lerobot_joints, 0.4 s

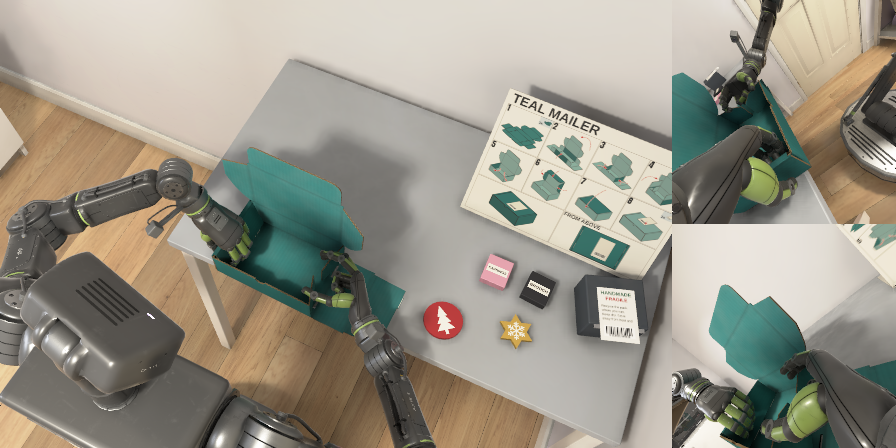R joints 15 56 -48 106 8 21 124, 428 -110 879, -1 100 -5, 100 1 10, 69, tips 18 5 125, 23 89 126, 7 90 125, -10 40 64, -22 39 57. L joints 47 40 -51 107 83 -80 -39, 401 105 838, -1 7 -100, 5 100 7, 30, tips 15 -30 125, 21 -76 125, 4 -75 126, -12 -73 121, -28 -67 109. Torso joints 374. Base. Camera -74 -373 2136, 44 20 -88, 43 -90 1
{"right_j1.pos": 15.4, "right_j2.pos": 56.1, "right_j3.pos": -47.9, "right_j4.pos": 105.7, "right_j5.pos": 7.8, "right_j6.pos": 20.6, "right_j7.pos": 123.5, "right_grip.pos": 72, "right_thumb_x.pos": 18.4, "right_thumb_y.pos": 5.5, "right_thumb_z.pos": 124.9, "right_index_x.pos": 23.5, "right_index_y.pos": 89.2, "right_index_z.pos": 125.7, "right_middle_x.pos": 6.7, "right_middle_y.pos": 89.5, "right_middle_z.pos": 125.1, "right_ring_x.pos": -9.5, "right_ring_y.pos": 40.5, "right_ring_z.pos": 63.6, "right_little_x.pos": -21.6, "right_little_y.pos": 39.2, "right_little_z.pos": 57.4, "left_j1.pos": 47.3, "left_j2.pos": 39.8, "left_j3.pos": -51.2, "left_j4.pos": 107.3, "left_j5.pos": 83.0, "left_j6.pos": -80.4, "left_j7.pos": -39.1, "left_grip.pos": 32, "left_thumb_x.pos": 15.3, "left_thumb_y.pos": -29.9, "left_thumb_z.pos": 124.7, "left_index_x.pos": 21.4, "left_index_y.pos": -75.6, "left_index_z.pos": 125.0, "left_middle_x.pos": 4.2, "left_middle_y.pos": -75.1, "left_middle_z.pos": 125.8, "left_ring_x.pos": -12.3, "left_ring_y.pos": -73.1, "left_ring_z.pos": 121.1, "left_little_x.pos": -27.8, "left_little_y.pos": -66.9, "left_little_z.pos": 109.4, "t1.pos": 374.1, "forward.pos": 0.0, "left.pos": 0.0, "turn_left.pos": 0.0}

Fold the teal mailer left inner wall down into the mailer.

{"right_j1.pos": 15.3, "right_j2.pos": 56.0, "right_j3.pos": -48.0, "right_j4.pos": 105.4, "right_j5.pos": 7.7, "right_j6.pos": 20.7, "right_j7.pos": 123.4, "right_grip.pos": 72, "right_thumb_x.pos": 15.0, "right_thumb_y.pos": 4.6, "right_thumb_z.pos": 124.6, "right_index_x.pos": 23.5, "right_index_y.pos": 89.4, "right_index_z.pos": 125.7, "right_middle_x.pos": 6.0, "right_middle_y.pos": 88.6, "right_middle_z.pos": 125.2, "right_ring_x.pos": -9.6, "right_ring_y.pos": 40.6, "right_ring_z.pos": 63.8, "right_little_x.pos": -21.0, "right_little_y.pos": 39.1, "right_little_z.pos": 57.9, "left_j1.pos": 48.2, "left_j2.pos": 39.7, "left_j3.pos": -52.4, "left_j4.pos": 107.3, "left_j5.pos": 81.2, "left_j6.pos": -82.1, "left_j7.pos": -38.3, "left_grip.pos": 24, "left_thumb_x.pos": 15.4, "left_thumb_y.pos": -36.3, "left_thumb_z.pos": 124.2, "left_index_x.pos": 21.4, "left_index_y.pos": -75.7, "left_index_z.pos": 125.5, "left_middle_x.pos": 4.2, "left_middle_y.pos": -74.2, "left_middle_z.pos": 125.9, "left_ring_x.pos": -12.3, "left_ring_y.pos": -73.5, "left_ring_z.pos": 121.1, "left_little_x.pos": -27.3, "left_little_y.pos": -66.4, "left_little_z.pos": 109.4, "t1.pos": 374.0, "forward.pos": 0.0, "left.pos": 0.0, "turn_left.pos": 0.0}
